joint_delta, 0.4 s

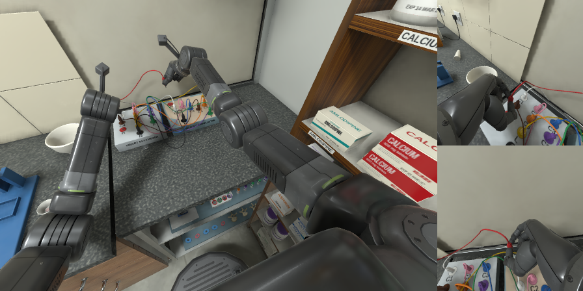R joints 76 -3 -8 29 25 -52 36, 781 -63 154, 21 65 -73, 95 -31 0, 2, tips 16 34 106, 18 57 108, 7 45 64, -10 43 57, -22 42 52. L joints 52 6 -29 83 -11 -88 102, 676 144 130, 62 -29 -73, -42 -91 0, 2, tips 18 -34 106, 19 -58 108, 7 -45 63, -10 -43 56, -22 -42 51. Torso joints 323. Base. Camera 78 -29 512, 61 -25 -75, -37 -93 1

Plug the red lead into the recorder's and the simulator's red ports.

R493494529569462452513498t500503499i501494497m500500500r500501499l500500500 L485428596526415497410498t500496498i501504498m500500500r500500500l500500500 T460 B500500500
